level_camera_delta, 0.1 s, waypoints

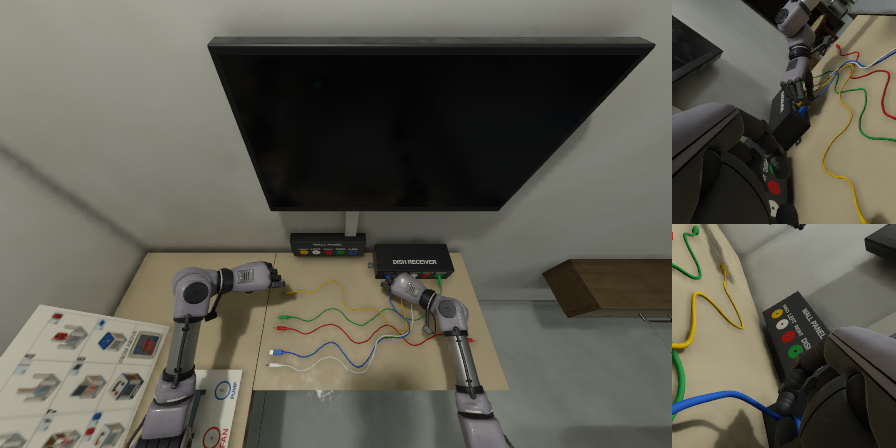R 187 778 282, -25 81 53, -84 -46 30, 0, tips 14 38 109, 21 52 110, 5 44 64, -12 43 57, -28 40 52. L -190 666 244, 27 91 31, -95 30 -8, 10, tips 16 -29 108, 22 -64 109, 5 -43 74, -11 -40 66, -27 -38 59. Base. Head 0 55. Camera 809, 0 82 57, 100 0 0

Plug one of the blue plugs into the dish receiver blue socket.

R500500496499500500501t502495500i501507499m500499507r500498506l500499505 L500500500499499500499t500500500i500500500m500500500r500500500l500500500 B500500500 E496501
